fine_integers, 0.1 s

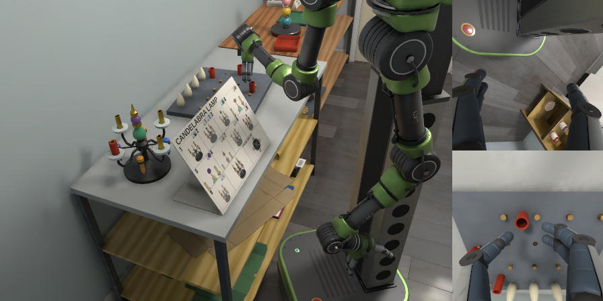R 235 -648 888, 0 1 -100, 42 91 1, 45, tips 0 -32 145, 12 31 146, -12 31 146. L 20 222 594, -39 0 -92, -92 0 39, 126, tips 0 75 145, 12 -74 147, -12 -74 147. Base. Camera 559 1006 1810, -9 -78 -62, -98 17 -7
23534,-64811,88775,-6760,-30678,-94,4546,0,-3180,14505,1151,3085,14646,-1152,3066,14625,1974,22172,59392,20016,-19993,-4072,12610,0,7517,14543,1152,-7409,14653,-1151,-7409,14653,0,0,0

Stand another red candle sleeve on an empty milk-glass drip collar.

22275,-65853,88359,-7140,-30551,4,4571,0,-3191,14503,1152,3065,14639,-1151,3075,14619,1977,22172,59393,20008,-19989,-4075,12610,0,7518,14543,1152,-7409,14652,-1152,-7409,14653,8,10,1
